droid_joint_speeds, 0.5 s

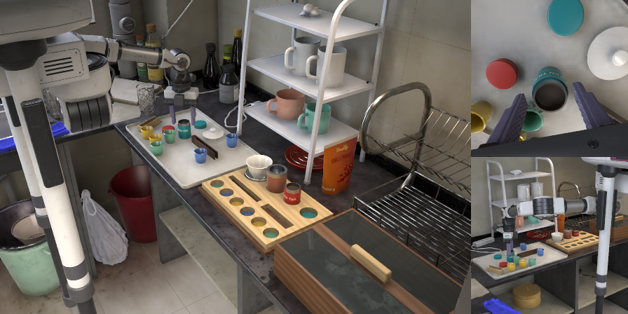R joints -86 97 106 95 -96 -74 -57, 647 342 67, 0 0 -100, 76 -65 0, 59. Torso joints 636. Base. Camera 14 -985 784, 46 72 -51, 84 -54 -1

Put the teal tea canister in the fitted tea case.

[0.01, -0.06, 0.04, -0.01, 0.07, 0.05, -0.01, 0.46, 0.001, 0.000, 0.000, 0.000]
